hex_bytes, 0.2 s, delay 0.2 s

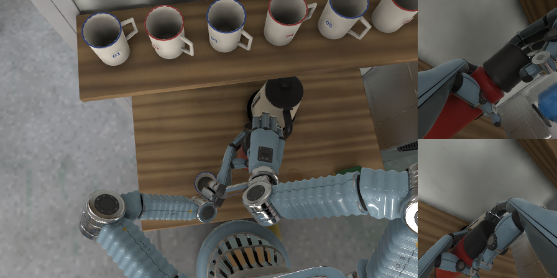R 121 857 177, 1 100 1, 17 -1 99, 102, tips 16 30 126, 25 148 128, 7 148 127, -11 149 123, -28 152 106. L 152 948 178, 100 3 5, 5 0 -100, 63, tips 17 -39 129, 25 -119 128, 6 -119 128, -11 -124 123, -27 -150 108. Camera 1153, 0 98 22, 100 0 0

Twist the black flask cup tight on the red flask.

7F27FC8067F48094140DF8008008008008008008008008008008008008008008008088257FD66181F80F8D3800800800800800800800800800800800800800800800
